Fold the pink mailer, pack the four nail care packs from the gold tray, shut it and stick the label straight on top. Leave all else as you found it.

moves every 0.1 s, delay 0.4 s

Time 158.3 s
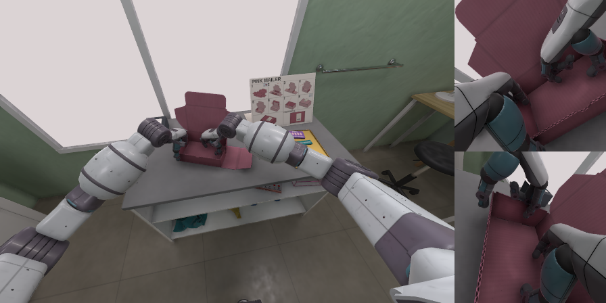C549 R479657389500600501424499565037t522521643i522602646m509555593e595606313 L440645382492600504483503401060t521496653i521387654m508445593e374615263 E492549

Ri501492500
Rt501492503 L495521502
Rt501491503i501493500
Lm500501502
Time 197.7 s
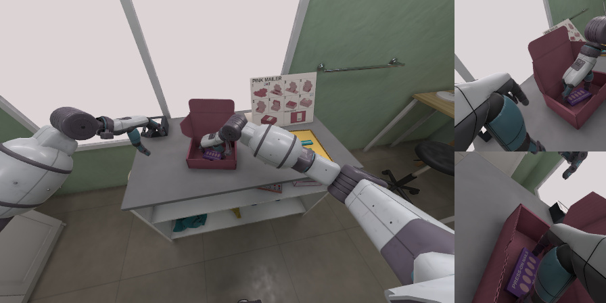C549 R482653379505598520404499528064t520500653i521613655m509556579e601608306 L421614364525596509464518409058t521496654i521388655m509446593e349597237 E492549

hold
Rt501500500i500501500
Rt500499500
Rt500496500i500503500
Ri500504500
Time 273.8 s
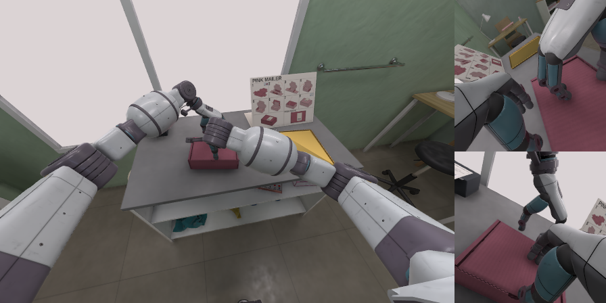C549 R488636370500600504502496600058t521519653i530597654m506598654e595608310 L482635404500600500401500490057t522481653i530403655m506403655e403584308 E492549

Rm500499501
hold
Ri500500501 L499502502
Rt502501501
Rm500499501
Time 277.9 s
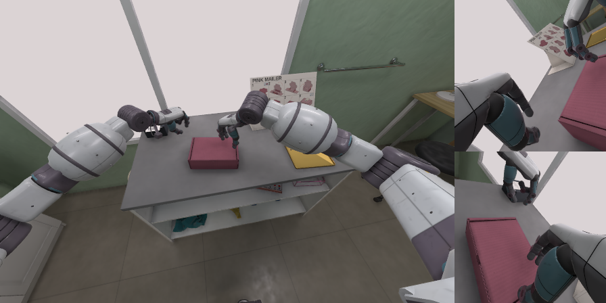C549 R504628377506600499434504575056t522519653i530597654m505596654e618590308 L441625401513592537444537426013t522467653i523421654m509446592e362595266 E492549

R512499506498483498500 L474502497506483495500t500501501
R512499507498483498500 L474502497506483496500
R512499507498483498500 L473503497506483496500
R512498506498483499500 L473503498507483495500
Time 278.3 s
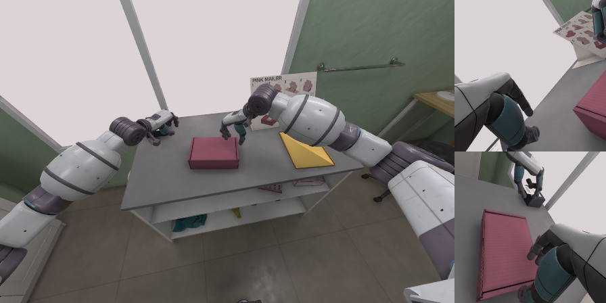C549 R510627380508600498417507555057t522519653i530597654m505596654e622585308 L429626400510587548468548419011t521465653i523420654m509445593e361604254 E492549

R511499505498485499500 L474502497507482495500
R508499504498488499500 L474503497506482496500e534535485
R505499503499492499500 L474503498506482496500
R503500502 L474503498506483496500
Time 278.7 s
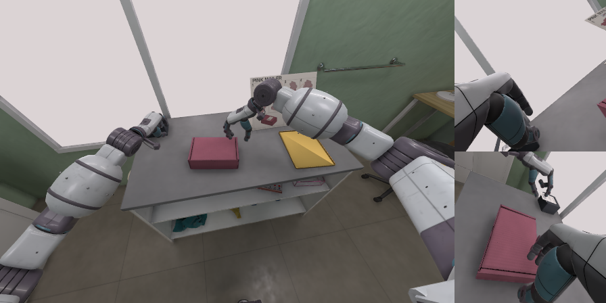C549 R515626383511599498406511532057t522519653i530597654m505596654e622582310 L417626399504582557492557418013t521466654i523418655m509445593e368618243 E492549

L476503498505484496500
L482502498504487497500
R500500500 L488502499503491498500
L494503500501495499500
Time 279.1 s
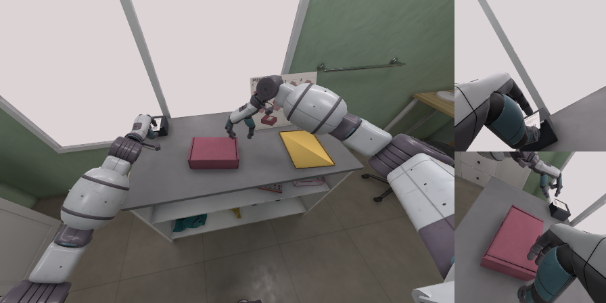C549 R518625384512599498402512516057t522519653i530597654m505596654e620581311 L406626397495576564517564425013t521466654i523418655m509445593e381632236 E492549

hold
hold
hold
hold
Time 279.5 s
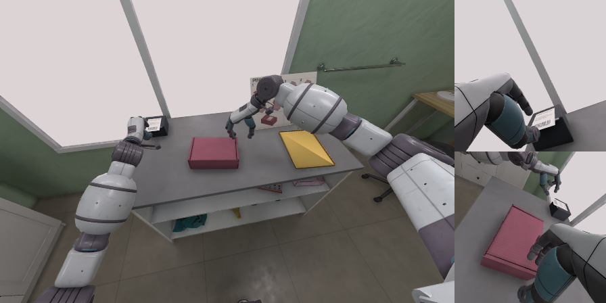C549 R518625384512599498402512516057t522519653i530597654m505596654e620581311 L398626397488573567532567433013t521466654i523418655m509445593e393641234 E492549

hold
L501499499
hold
hold
hold
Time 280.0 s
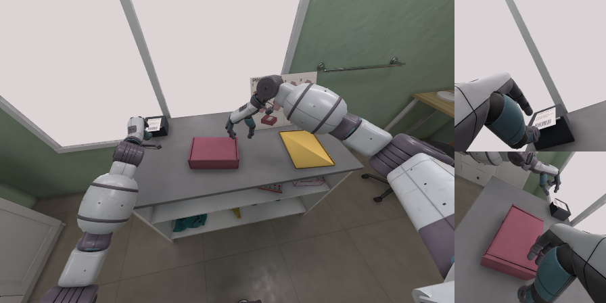C549 R518626384512599498402512516057t522519653i530597654m505596654e620581311 L398626397487573567532567433013t521466654i523418655m509445593e395641234 E492549

Le492495499
Le480488499
L500500500e472484500
Le470482500
Le471481501
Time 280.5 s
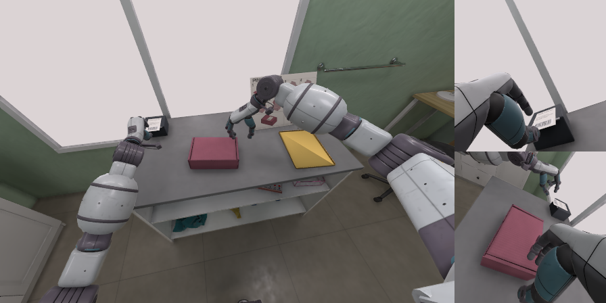C549 R518626384512599498402512517057t522519653i530597654m505596654e620581311 L398626396487573567532567433013t521466654i523418655m509445593e395641234 E492549

Le472479502
L500501500e475481502
Le485488501
hold
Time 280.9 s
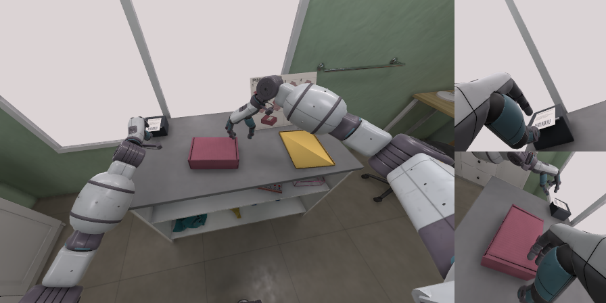C549 R518626384512599498402512516057t522519653i530597654m505596654e620581311 L398627396487573567532567433013t521466654i523418655m509445593e385635234 E492549

hold
hold
L499504501502500500500
L498510503505500501500
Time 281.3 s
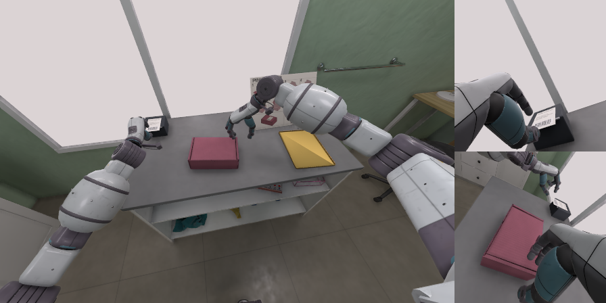C549 R518626384512599498402512517057t522519653i530597654m505596654e620581311 L398626397487573567532567433013t521466654i523418655m509445593e376628235 E492549

L497517506508500502500
L496520509509499502500
L496519511508499501500e528519498
L496513512506500501500
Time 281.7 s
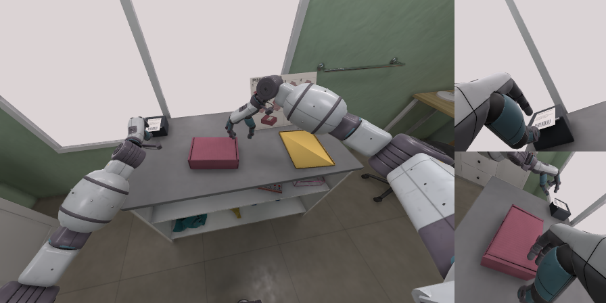C549 R518626384512599498402512517057t522519653i530597654m505596654e620581311 L398628397487572568532568435013t521466654i523418655m509445593e378630234 E492549

L497507512503500501500
L497503513
L497499513
L498499512
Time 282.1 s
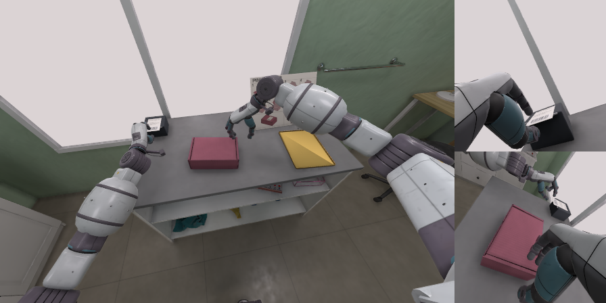C549 R518626384512599498402512517057t522519653i530597654m505596654e620581311 L396634401485564575531575442013t521466654i523418655m509445593e386637233 E492549

L498500509
L498501506
L499500503
hold
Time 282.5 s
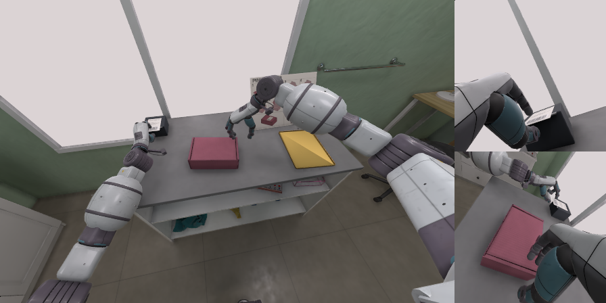C549 R518626384512599498402512517057t522519653i530597654m505596654e620581311 L395636406485562577530577444013t521466654i523418655m509445593e390638237 E492549

hold
hold
Lt500497500i500501501
Lt500494500i500504501
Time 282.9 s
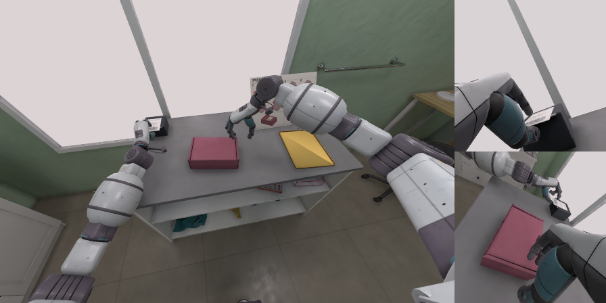C549 R518626384512599498402512517057t522519653i530597654m505596654e620581311 L394636409485562577531577444013t521466654i523418655m509445593e391638239 E492549

Lt500494500i501505500
Lt500494500i501507500
Lt500495500i501507500
Lt500495500i501506500
Lt500495500i501507500
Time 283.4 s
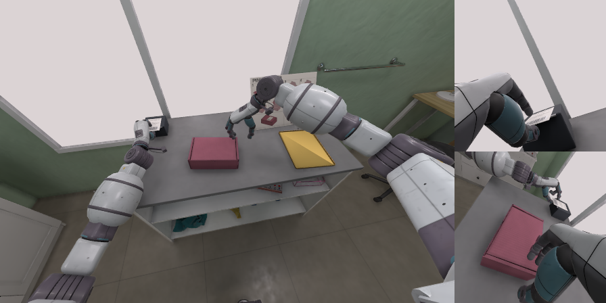C549 R518626384512599498402512517057t522519653i530597654m505596654e620581311 L394636409485562577531577444009t521462654i523420656m509445593e391638239 E492549

Lt500495500i501507500
Lt500495500i501507500
Lt500494499
Lt500496498i501506498m500500499
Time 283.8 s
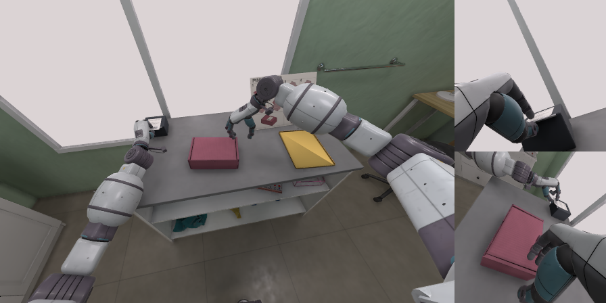C549 R518626384512599498402512517057t522519653i530597654m505596654e620581311 L394636409485562577531577444000t522456654i524428655m509445593e391638239 E492549

Lt500493497i501509497m500501496
Li501510497
Lm500500496
Lm500500496
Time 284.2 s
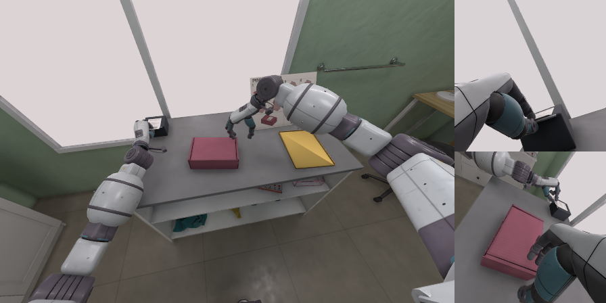C549 R518626385512599498402512517057t522519653i530597654m505596654e620581311 L394636409485562577530577444000t522452654i525432656m509445593e391638239 E492549

L500501500500500500500m500500496
Lm500500496
Lm500500496
L500500500m500500496
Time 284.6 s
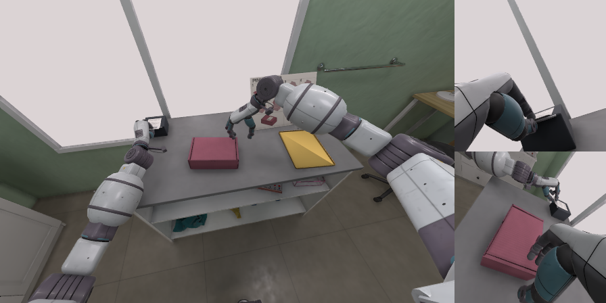C549 R518626385512599498402512517057t522519653i530597654m505596654e620581311 L394636409485562577530577444000t521452653i525433656m509446589e391638239 E492549

R498500500 L500498500m500500496
R497499499 L500496500
R497499499 L500492500m500499497
R497499499 L500488500
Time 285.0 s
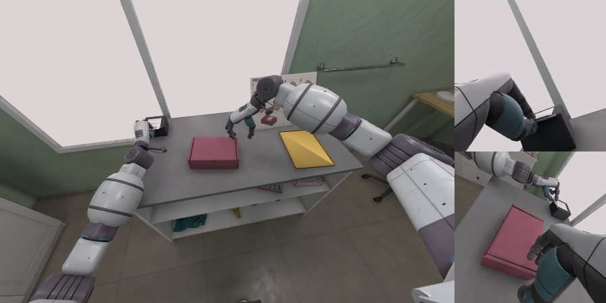C549 R518626385512599498402512517057t522519653i530597654m505596654e620581311 L394636409485561577530577445000t521452653i525433656m509446584e392638239 E492549

L500483500501500500500e490494503
Re500496502 L500479500502500500500
L500475500502500501500t500498499i501504498m500500501
L500472500503500501500t500499500i500503499m500500503
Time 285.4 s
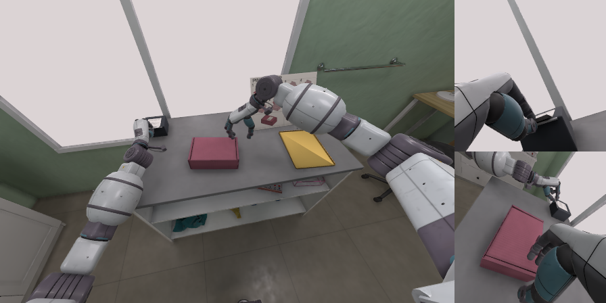C549 R517626384512599498402512517057t522519653i530597654m505596654e620581312 L394633410485562577531577444000t522451653i525434655m509445579e390637240 E492549

L501472498503500500500m500500504
L503472495503500500500m500500504
L512476489503501501500e494498496
L522484483502501500500
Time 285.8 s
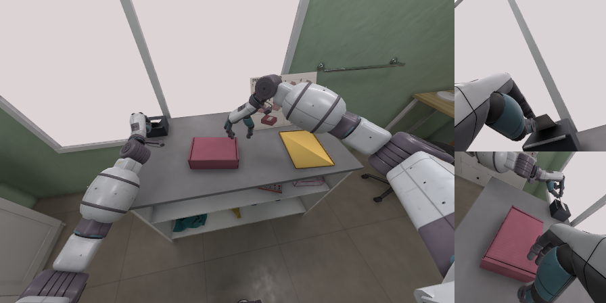C549 R517625384512599498402512517057t522519653i530597654m505596654e620580312 L394624410484559579530579447000t522451652i525435655m509445579e388635241 E492549

L534492481502502500500
L543498481502502500500
L547502481501502499500t501497499i501504498e520515490
L547502482501502499500t501496499i501505498e519513491
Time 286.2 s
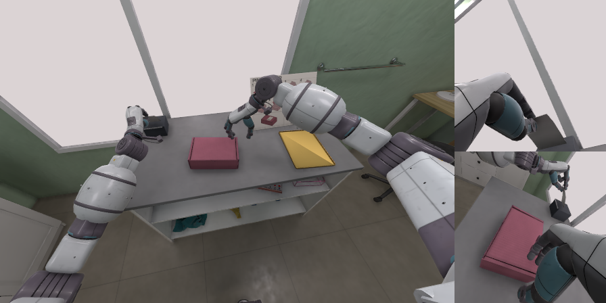C549 R517625384512599498402512517057t522519653i530597654m505596654e620580312 L398613406484556581529581450000t521451653i525434655m509445584e385633241 E492549

L546502482502503500500t501497499i501504498e521514491
L546502482502503499500t500499500e524515490
L546502481502503499500i500504499e525514491
L547501481m500501501e525513491
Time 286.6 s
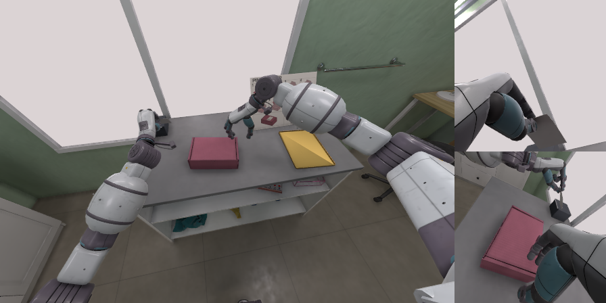C549 R517625384512599498402512517057t522519653i530597654m505596654e620580312 L416612398487554583529582451000t521451653i525434655m509445584e391639236 E492549

L547503481501502499500i500503499e527513491
L546502482502503499500e527512491
L546503482502503500500e527512490
L547502482502503500500e528511491
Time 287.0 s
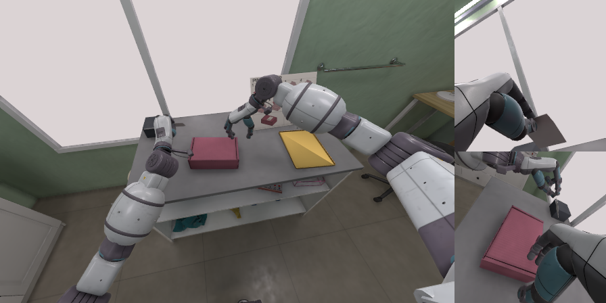C549 R517625384512599498402512517057t522519653i530597654m505596654e620580312 L437612390491552585527583452000t521452653i525434655m509445584e401645232 E492549

L547502482501503499500e529509490
L546502482501502499500e529508490
L545502482502502499500e525507492
L543503483502503499500e508502500
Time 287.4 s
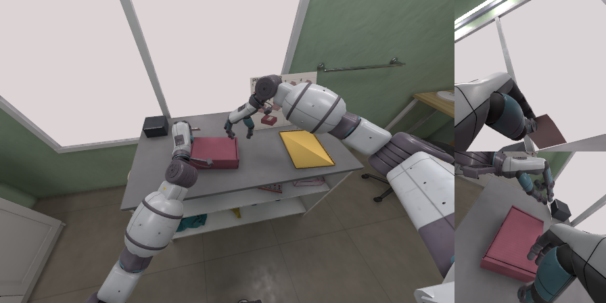C549 R517625384512599498402512517057t522519653i530597654m505596654e620580312 L460613381495550587526585453000t521452653i525434655m509446585e417651227 E492549

L533501487e501500503
L521500492e504500501
L511501496500501500500e504501499
hold
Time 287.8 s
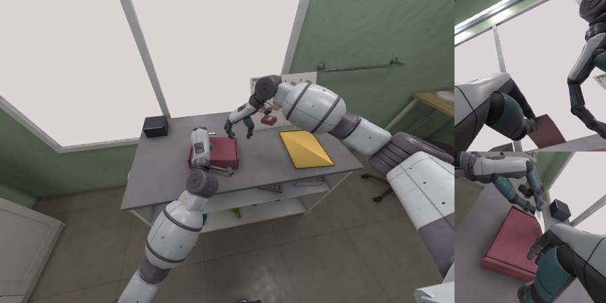C549 R517625384512599498402512517057t522519653i530597654m505596654e620580312 L478614374498548588526585454000t521452653i525434655m509446585e426654224 E492549

hold
hold
L500500500
hold
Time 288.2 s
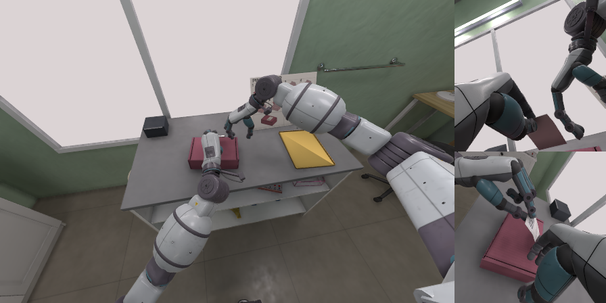C549 R517625384512599498402512517057t522519653i530597654m505596654e620580312 L486614371499547588525586455000t521452653i525434655m509446585e427654224 E492549

L500502500
L499505500501501501500
R495501501 L498509499502501502500
R487501502 L497512499502500503500
R477502503 L498514499502500502500t501498499
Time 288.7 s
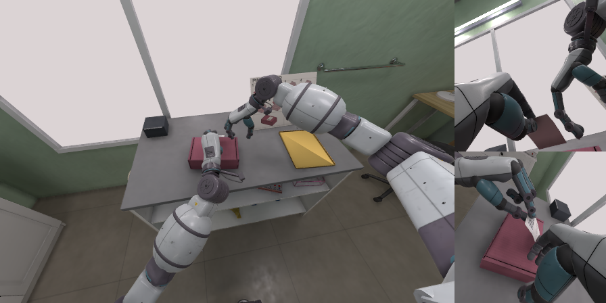C549 R517625384512599498402512517057t522519653i530597654m505596654e620580312 L486614371499547588525585454000t521452653i525434655m509446585e427655224 E492549

R467504505500500499500 L499513498
R463507505 L499512496
R466508503500500500500 L499512494e495500492
R474510500 L500513492
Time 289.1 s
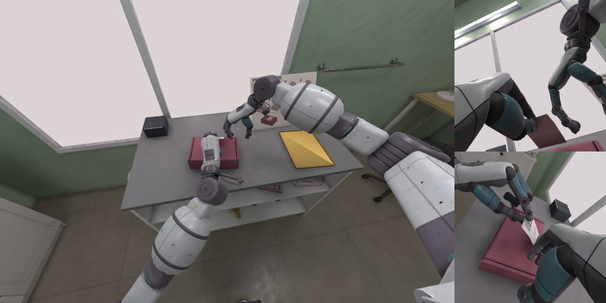C549 R514626385512599498402512517057t522519653i530597654m505596654e618581313 L485618370499545589522587456000t521452653i525434655m509446585e426655222 E492549

R484512499 L501513492
R492513500 L501512494
R497514501 L501508497
R499512500 L500505498
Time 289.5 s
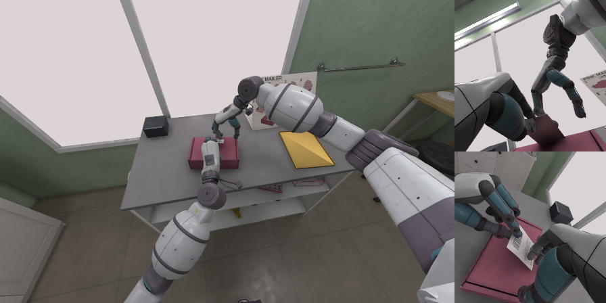C549 R500628386513599497402513516057t522519653i530597654m505596654e607583319 L485623369498544590522588457000t522452653i525434655m509446585e425655218 E492549

R500509499
R501509499 L500501500
Rm501502501
Ri500502501m501503501
